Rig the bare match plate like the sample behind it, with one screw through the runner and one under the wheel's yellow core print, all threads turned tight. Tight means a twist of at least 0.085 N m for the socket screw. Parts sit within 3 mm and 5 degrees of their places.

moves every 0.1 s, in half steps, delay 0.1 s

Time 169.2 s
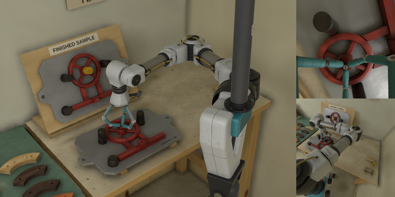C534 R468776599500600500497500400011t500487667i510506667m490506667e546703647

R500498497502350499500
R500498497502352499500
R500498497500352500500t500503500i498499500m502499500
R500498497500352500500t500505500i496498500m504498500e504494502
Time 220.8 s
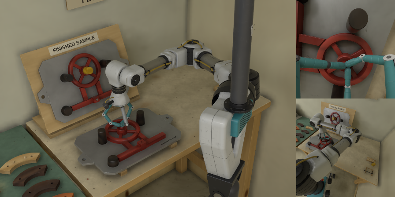C534 R468777599500600500468500595003t500493664i508500667m495509667e546709646

R505500496500516500500
R505500496500516500500
R505500496500514500500i480495487m510476487
R505500496500520500500
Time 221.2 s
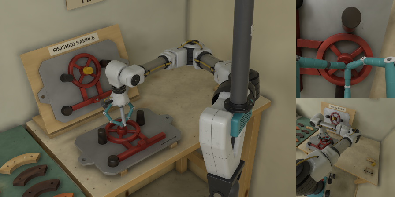C534 R468777599500600500476500597003t500492664i503506667m496508667e546709646

R505500496500528500500i483492487m509476487
R504500495500536500500i486489488m509478487
R504500495501540502500
R504500495501542502500t500513493m508478488e503500500
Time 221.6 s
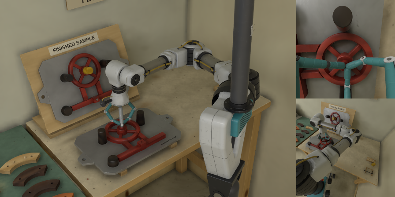C534 R468777599500600500493500600002t500492665i504505667m496507666e547709646

R503500493501542502500
R503502493500542500500
R503502493500542500500i484489487
R503502493500534500500
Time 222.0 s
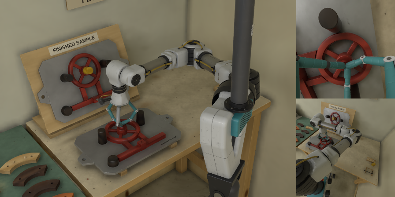C534 R468776600500600500519500598002t500492665i505503667m497507666e547709646

R501502492i484492488m506478489
hold
hold
hold
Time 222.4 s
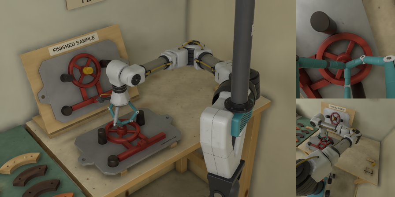C534 R468776600500600500525500597002t500491665i506503667m498507666e547709646

R500498497
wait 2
Ri483490488m505480490
Ri483492488m505479489
Rt500508496i490495494m504489495
Rt500501500i499500500m501499500
Rt500499500i501500500m499500500
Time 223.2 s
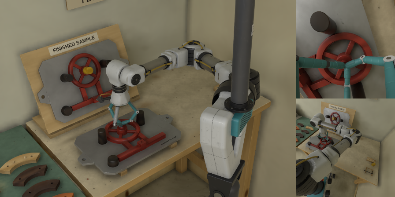C534 R468776600500600500525500597002t500491665i506503667m497507667e547709646

Rt500498500i501501500m498501500
Rt500497500i502502500m498501500
Rt500496500i502502500m498501500
Rm498501500
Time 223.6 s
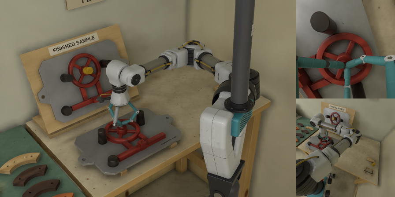C534 R468777599500600500525500597007t500488665i508505667m495508667e547710646

Rt500499500i502501500m497501500
R500496497t500500501i503502500m495500500
Rt500500502m495499501
R500488497t500496502i505503500m493501501
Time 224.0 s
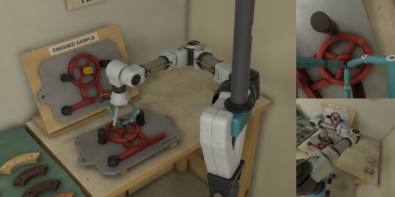C534 R468776599500600500525500597013t500487666i511506667m490508667e547709646

R500472497
R511456505m496501500
R530444521
R559444544500498500500
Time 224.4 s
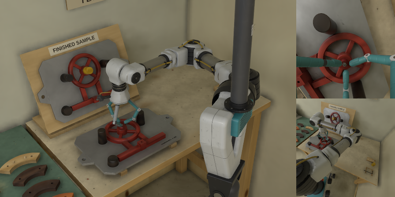C534 R469772600500600500525500597021t500483667i515509667m485509668e548707647

R591456568
R613470586500496500500
R626484597
R631492600500496500500e668484525
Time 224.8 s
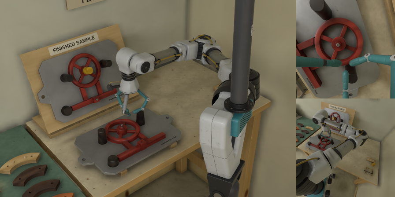C534 R482766611499600500524500597022t500483667i515509667m485509667e568704653

R632496602500496497500e670482513
R634496601500496497500e670480501
R634496601500494497500
R634498601
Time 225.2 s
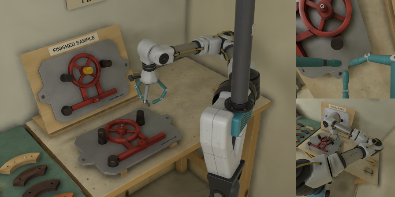C534 R506765630499600500521501598022t500483667i515509667m485509667e595701654

R632498602502494499500
R632498602502494499500
R634498601502494499500
R634496601
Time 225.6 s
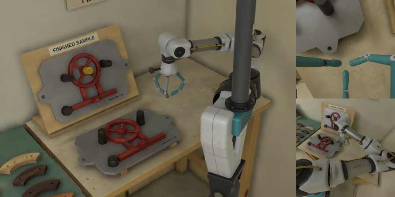C534 R525766645499600500518500598022t500483667i515509667m485509667e619698648

R635496602502496499500e621480442
R634496604502494499500e606482441
R632496602e597486440
R632496602502494499500
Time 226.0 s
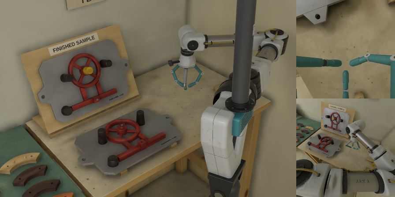C534 R546766661499600500515500599022t500483667i515509667m485509667e638695639

R634496601
R635498602502494499500
R635498602e550490457
R635500602502496499500e539494465
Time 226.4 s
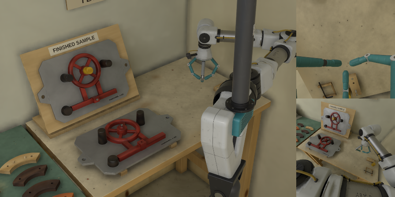C534 R567766678499600500513500599022t500483667i515509667m485509667e648692631

R634508601502496499500e525498477
R624524593502496499500e515500487
R604546580502496499500
R579560559
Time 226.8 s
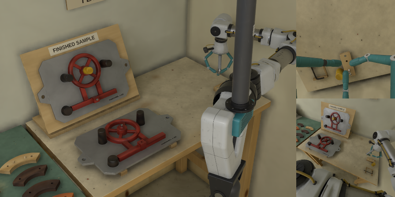C534 R590769696499600500510500599022t500483667i515509667m485509667e652692627

R550558535502498499500
R526544516
hold
hold
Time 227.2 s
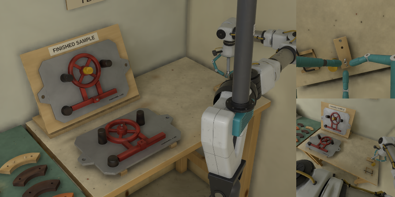C534 R596777701500600500509500600022t500483667i515509667m485509667e652692627

hold
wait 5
R498496497
hold
hold
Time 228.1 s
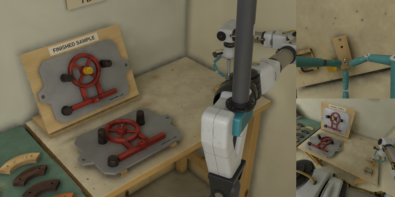C534 R596778701500600500509500600022t500483667i515509667m485509667e652692627

R500510497
R502522496
R502532496
R502532496t500502500i498499500m502499500
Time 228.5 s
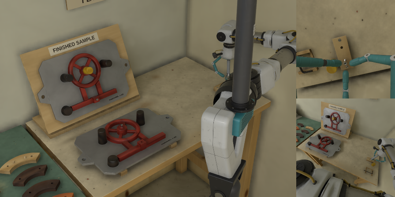C534 R596781701500600500509500600022t500483667i515509667m485509667e652692627

R502526496t500503499i496498498m504497498
R500516497t500501500i498499500m502499500
R500508497t500504498i495497498m504497498
Rt500500501i501500501m499500501
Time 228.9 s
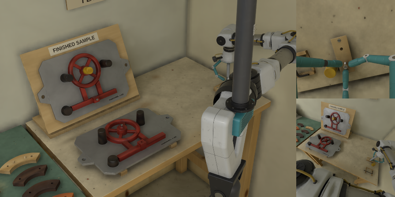C534 R596784701500600500509500600016t500485667i512507667m487507667e651692628

hold
hold
hold
hold
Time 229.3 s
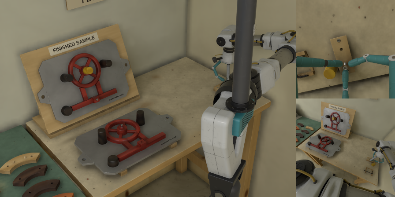C534 R596785701500600500509500600016t500486668i512507667m487507667e651692628

R502496496t500503500i498499500m502499500
Rt500505500i496498500m504498500
Rt500505500m504498500
Rt500505500i496498500m504498500
Rt500505500i496498500m504498500
Rt500502499i498499499m502499499
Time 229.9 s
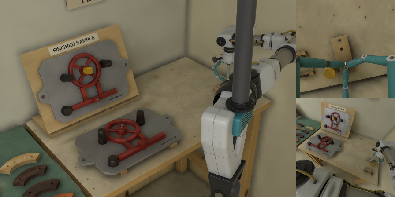C534 R596785701500600500509500600007t500491668i509505668m491505668e651692628

Rt500505496i493496495m507496495
Rt500508493i489493492m511494492
Rt500509493i488493492m512493492
Ri489494493
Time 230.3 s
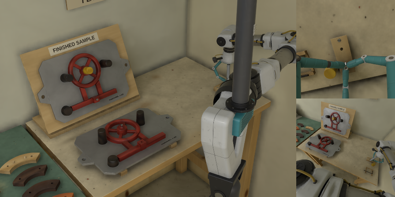C534 R596785701500600500509500600004t500493666i508504666m492505666e651692628

Rt500507496i489495494
Rt500506497
Ri489496494
hold
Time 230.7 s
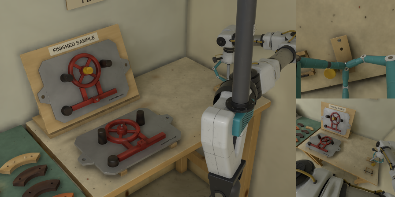C534 R596785701500600500509500600003t500494665i508503666m491505666e651692628

hold
R500478497
R499454496500498500500
R493420487500486500500
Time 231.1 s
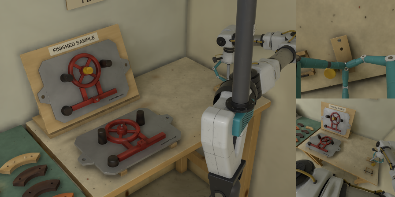C534 R596783701500600500509500600003t500494665i508504666m491504666e652692627

R485396476500468500500e510504490
R465394451500444500500
R443406428500424500500
R425434406499410498500
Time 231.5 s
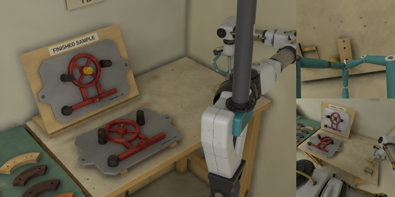C534 R592767695499600501484499599003t500494665i508504666m491504666e654691625

R417458395500400497500
R416480393499396498500t500506498i488496494m513494492
R416490393499394498500e493504507
R419496398497394500500e489510513
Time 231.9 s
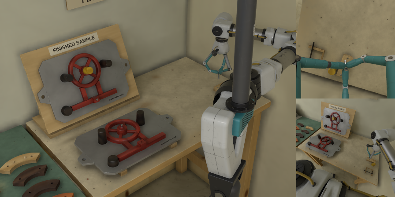C534 R578762679500600501434500575004t500493666i507504666m491504666e654691625

R420496400498392501500e484512516
R424498404498392501500e480506520
R427498409500396500500e475504523
R434498425500406500500e476508525
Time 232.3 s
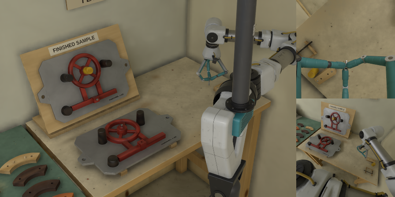C534 R567762665500600501405500532004t500493666i507504666m491504666e651692628

R437498440500416500500
R429498453500416500500
R418498458499410498500
R406498459499402498500
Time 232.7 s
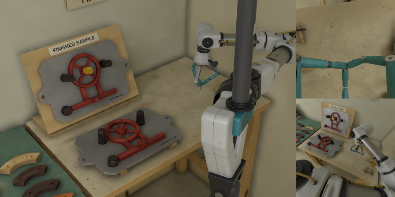C534 R556762656500600501401500484004t500493666i507504666m491504666e644694635

R402498457500396500500
R405498453500394500500
R407496449500392500500
R408496443500392500500
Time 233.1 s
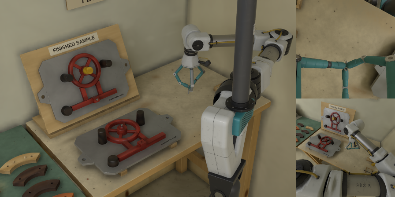C534 R539762649500600501431501428004t500493666i507504666m491504666e630695643

R410496439500392500500
R413496437500394500500t500506496i489497494m514495492
R415498433500394500500
R417498429500392500500
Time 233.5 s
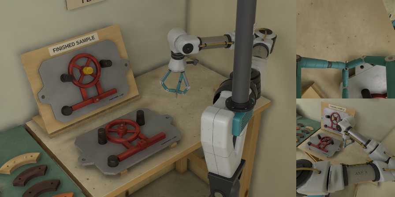C534 R526762641500600501476501403004t500494666i507505666m491504666e615698650

R419498425500392500500
R423498420500392500500e406508521
R425498416500392500500
R426496410500392500500
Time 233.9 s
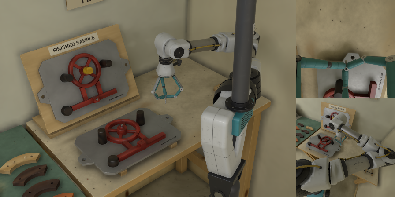C534 R512763628500600501542501409004t500494666i507505666m491504666e598700654

R430496405500394500500
R433496400500394500500
R436498393498394501500
R438498387498392501500t500505497i489495494m514496491
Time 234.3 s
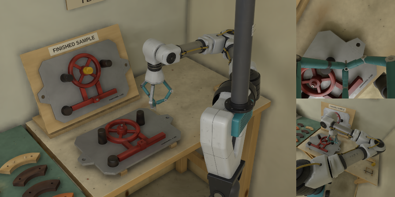C534 R502762615500600501581500442004t500494666i507505666m491504666e580702655

R444498380500392500500e385506484
R452498375500396500500
R461498368500400500500
R474500364500406500500
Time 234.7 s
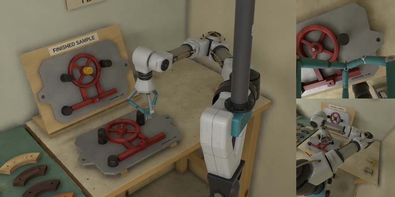C534 R493762596500600500600500497004t500494666i507505666m491505666e561703652

R484504364500412500500
R492510383500432500500
R497514411498452501500
R500510446498474501500
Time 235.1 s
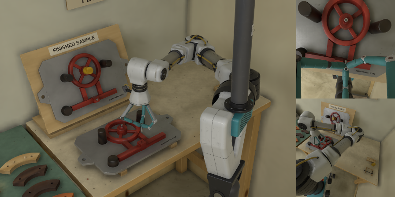C534 R490764575500600501590500544004t500494666i507505666m491505666e544705646

R500506473
hold
hold
hold
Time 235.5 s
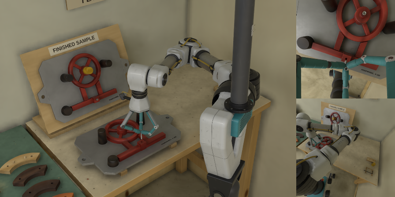C534 R489765571500600500587500548004t500494666i507505666m491505666e542706645

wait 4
R503498498
hold
R502498499502498499500
R500498497
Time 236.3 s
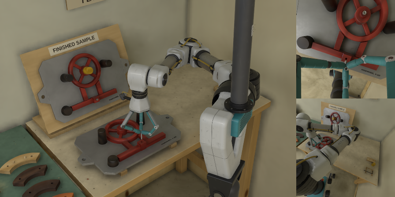C534 R490765572500600500587500549004t500494666i507505666m491505666e543706645

Rt500504498i488496493m514496492
hold
hold
R499500498501500502500
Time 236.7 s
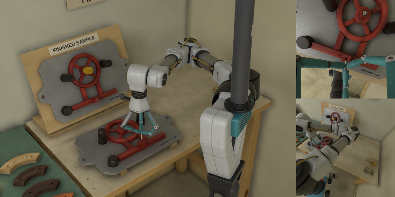C534 R490765572500600501587500549004t500493666i507505666m492505666e542705644

R499502498502500503500
R497506500504500505500
R497508500505500506500
R499508498
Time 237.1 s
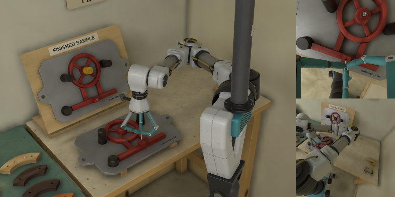C534 R489766572498600502587501549004t500493666i507505666m492505666e542706644

R500508497
hold
R502504496
R502504496
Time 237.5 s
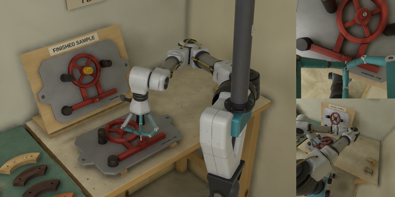C534 R489767572497600503587501549004t500493666i507505666m492505666e542707644

hold
R502502496
R502502496
R502502496
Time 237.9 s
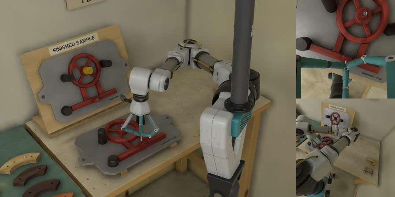C534 R489768572497600503587502549004t500493666i507505666m492505666e542707644

R502502496
R502502496
R502502496
R502502496
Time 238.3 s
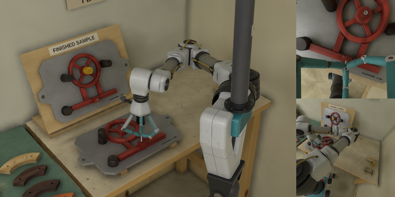C534 R489769572497600503587502549004t500493666i507505666m492505666e542708644

R502502496
R502504496
R500506497
R502508499
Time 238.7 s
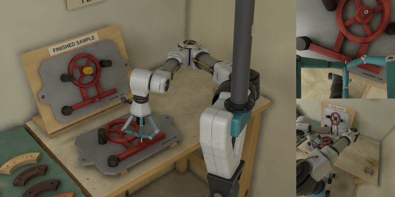C534 R490769572497600503587502549004t500493666i507505666m492505666e543708644

R500510500
R499512498
R499512498
R500512497
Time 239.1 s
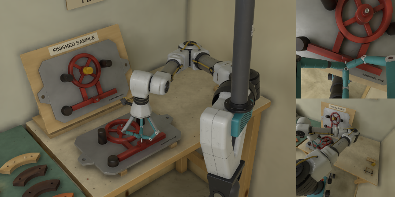C534 R489771572497600503587501549004t500493666i507505666m492505666e543710644

R500512497
R500514497
R500514497i487496493m514497493
R500514497
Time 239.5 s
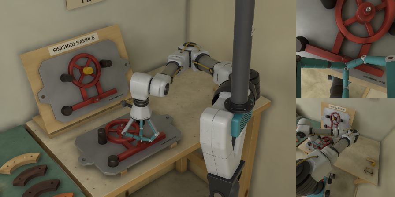C534 R489774572497600503587501549004t500493666i507505666m492505666e543711644

R500514497
R500512497
R500508497
hold
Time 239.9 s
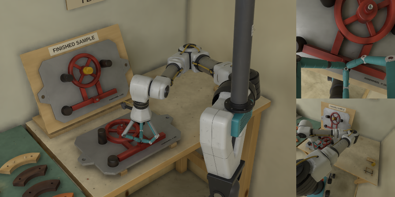C534 R489776572497600503587501549004t500493666i507505666m492506666e543713644

hold
hold
R505498496498500497500t500504498i488497493m512496493
R508496497495496494500t500502499i494499497m506498497
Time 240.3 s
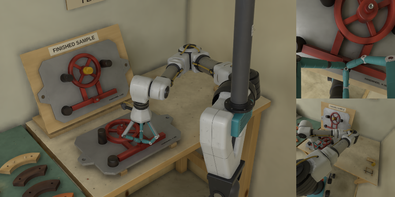C534 R490776572497600502587501549004t500493666i507505666m492506666e544713644

R508496497495484494500t500499500i500500501m501500500
R503498498496472495500i501500500m500501500
R503498498499472498500t500498500i501501500m499501500
Rt500498499i501501499m499501499
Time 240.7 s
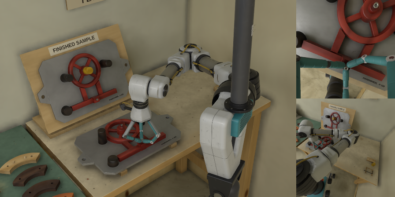C534 R490776572500600500580500560008t500491666i509505667m490507667e544712645

R500498497t500498500
Rt500499500
hold
Rt500501501i499499501m501499501
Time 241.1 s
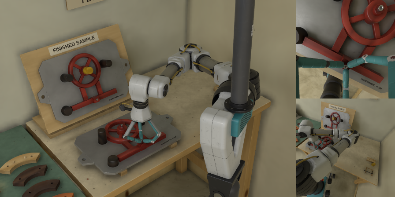C534 R490776572500600500579500561010t500490666i510506666m490507666e544712645

Rt500504501i497498501m502498501
Rm503498501
Rt500499500i501500500m503498501
Rt500501499i499500499m499500500
Rt500504498i496498498m502498498
Rt500506497i493496497m504497497
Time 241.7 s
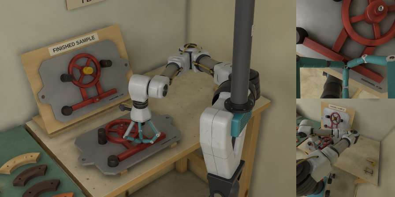C534 R490776571500600500579500561007t500491668i509506667m491505667e544712645

Rt500505498i495497498m504498498
Ri495497498m504498498
Rt500505497i495497497
R502500499500508500500t500506497i494496497m505497497
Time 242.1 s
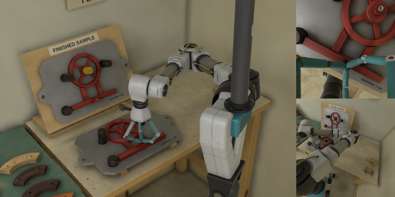C534 R490776571500600500579500561005t500492667i508505667m492505667e544712645

R502500499500544500500i493496496e507498503
R503500498500588500500t500506497m506496497
R502500499500620500500i493496497
R503500498500636500500
